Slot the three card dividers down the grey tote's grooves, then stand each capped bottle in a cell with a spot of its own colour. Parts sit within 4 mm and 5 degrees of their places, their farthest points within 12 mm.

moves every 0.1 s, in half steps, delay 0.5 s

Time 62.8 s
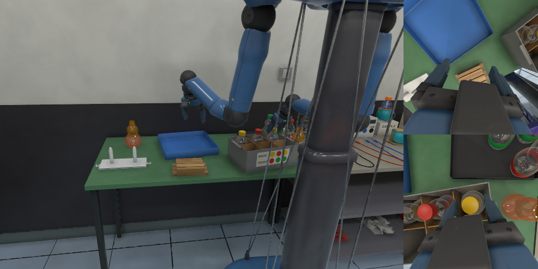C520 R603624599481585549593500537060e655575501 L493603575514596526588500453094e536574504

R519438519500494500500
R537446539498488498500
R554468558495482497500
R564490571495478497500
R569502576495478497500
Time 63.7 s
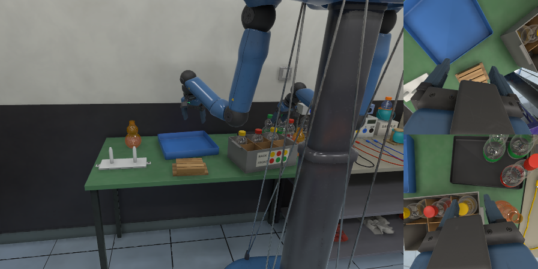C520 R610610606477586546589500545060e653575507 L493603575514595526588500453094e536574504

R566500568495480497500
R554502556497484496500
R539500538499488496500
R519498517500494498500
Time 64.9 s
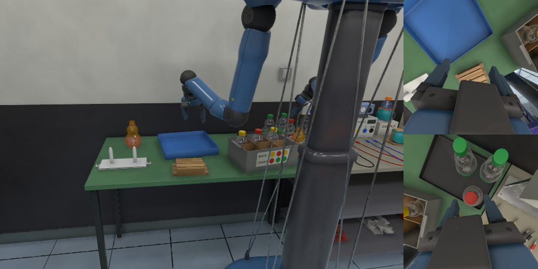C520 R642611640467590530567500574060e656566544 L493603575514596526588500453094e536574504

R496546503500500500471
R500528500
R500512500
hold
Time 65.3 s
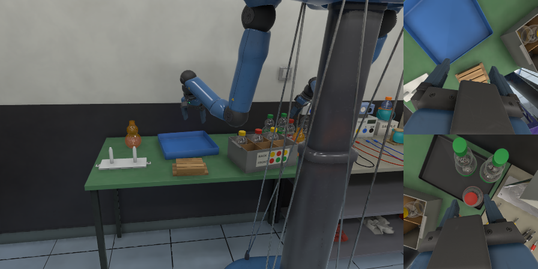C520 R641613641467590530568500574060e656566544 L493603575514596526588500453094e536574504

hold
hold
R500474500
R500444500
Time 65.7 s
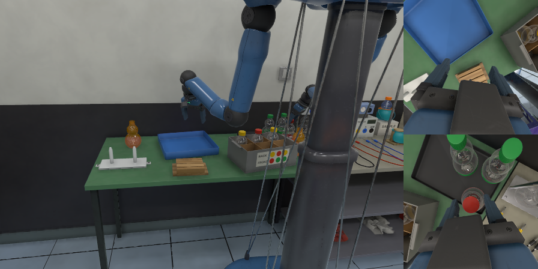C520 R640623642467590529567501574059e656565545 L493603575514596526588500453094e536574504

R500418500
R500402498
R500396498
R500396498
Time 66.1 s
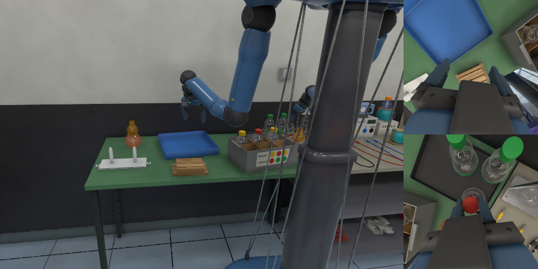C520 R640624642467590529568500574035e656565545 L493603575514596526588500453094e536574504

R493398495500498500500
R483404484
R463434459500494500500
R443464434500490500500
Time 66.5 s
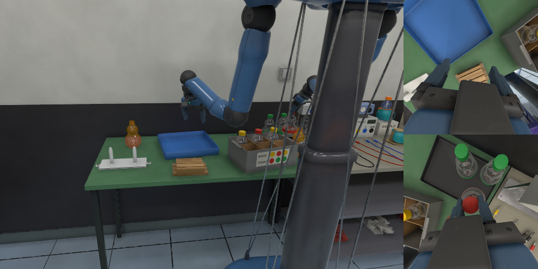C520 R640607642468590530568500574035e656565545 L493603575514596526588500453094e536574504

R431486422498488500500
R428496420498486500500
R428500420500486502500
R428502420500488502500
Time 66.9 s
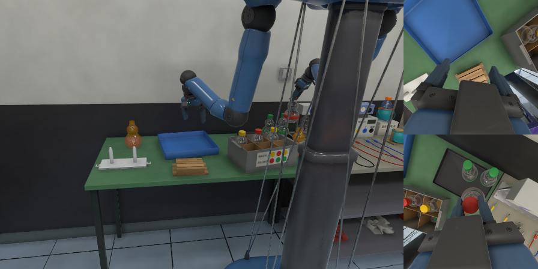C520 R638585640468590530567500574035e655563549 L493603575514596526588500453094e536574504

R431502422498488500500
R430500420498488500500
R430500420500488500500
R428500420500486500500
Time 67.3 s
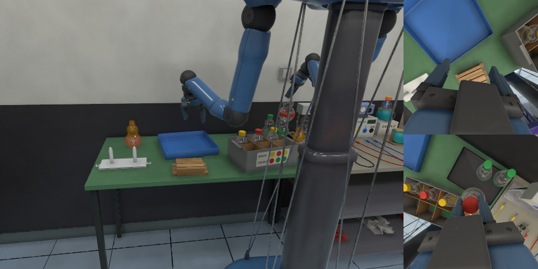C520 R622580622465590526560500580035e650569537 L493603575514596526588500453094e536574504

R429500422498486502500
R431500422498488502500
R431500422500488500500
R431498422500488500500
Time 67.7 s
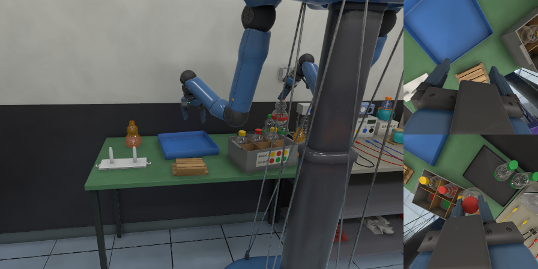C520 R607580605463590523552500585035e647572526 L493603575514596526588500453094e536574504

R430500420498488502500
R430500420498488502500
R430500420500488500500
R433502424500488500500
